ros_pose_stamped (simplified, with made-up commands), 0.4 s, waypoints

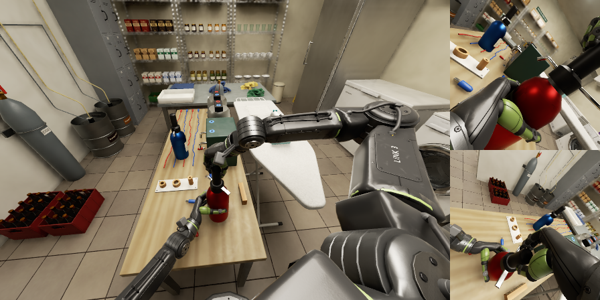R 427 -195 296, -1 2 -100, 92 40 0, 27, tips 14 23 124, 24 66 125, 6 65 126, -10 43 56, -22 42 51. L 431 -201 116, -8 -99 -9, -100 8 -2, 94, tips 15 12 123, 21 -100 126, 4 -94 126, -13 -95 123, -27 -95 107. Base. Head -29 39. Camera 96 -44 693, 67 -38 -63, -49 -87 0
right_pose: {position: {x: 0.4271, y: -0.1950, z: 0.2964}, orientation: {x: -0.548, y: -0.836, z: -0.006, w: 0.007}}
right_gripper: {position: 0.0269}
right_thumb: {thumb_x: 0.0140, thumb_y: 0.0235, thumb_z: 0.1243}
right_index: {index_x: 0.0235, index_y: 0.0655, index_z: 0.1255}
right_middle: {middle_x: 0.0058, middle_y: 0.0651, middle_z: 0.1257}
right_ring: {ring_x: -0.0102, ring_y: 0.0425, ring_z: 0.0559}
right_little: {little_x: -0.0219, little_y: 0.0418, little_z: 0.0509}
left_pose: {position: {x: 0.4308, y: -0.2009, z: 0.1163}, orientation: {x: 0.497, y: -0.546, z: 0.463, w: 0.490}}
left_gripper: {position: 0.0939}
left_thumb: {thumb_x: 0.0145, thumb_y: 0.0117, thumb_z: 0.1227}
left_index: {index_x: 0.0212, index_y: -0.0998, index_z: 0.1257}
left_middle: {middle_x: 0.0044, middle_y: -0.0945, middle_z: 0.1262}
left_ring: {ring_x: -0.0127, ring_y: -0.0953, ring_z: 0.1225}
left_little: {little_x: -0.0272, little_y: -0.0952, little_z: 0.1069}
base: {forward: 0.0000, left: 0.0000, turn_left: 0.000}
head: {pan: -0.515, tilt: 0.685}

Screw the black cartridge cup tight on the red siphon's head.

right_pose: {position: {x: 0.4266, y: -0.1965, z: 0.2940}, orientation: {x: -0.828, y: -0.561, z: 0.003, w: 0.002}}
right_gripper: {position: 0.0121}
right_thumb: {thumb_x: 0.0170, thumb_y: 0.0403, thumb_z: 0.1200}
right_index: {index_x: 0.0221, index_y: 0.0565, index_z: 0.1230}
right_middle: {middle_x: 0.0054, middle_y: 0.0555, middle_z: 0.1213}
right_ring: {ring_x: -0.0103, ring_y: 0.0427, ring_z: 0.0557}
right_little: {little_x: -0.0215, little_y: 0.0417, little_z: 0.0509}
left_pose: {position: {x: 0.4308, y: -0.2001, z: 0.1132}, orientation: {x: 0.500, y: -0.544, z: 0.459, w: 0.493}}
left_gripper: {position: 0.0786}
left_thumb: {thumb_x: 0.0118, thumb_y: -0.0195, thumb_z: 0.1267}
left_index: {index_x: 0.0210, index_y: -0.0905, index_z: 0.1276}
left_middle: {middle_x: 0.0043, middle_y: -0.0777, middle_z: 0.1244}
left_ring: {ring_x: -0.0119, ring_y: -0.0918, ring_z: 0.1225}
left_little: {little_x: -0.0275, little_y: -0.0917, little_z: 0.1082}
base: {forward: -0.0001, left: -0.0001, turn_left: 0.000}
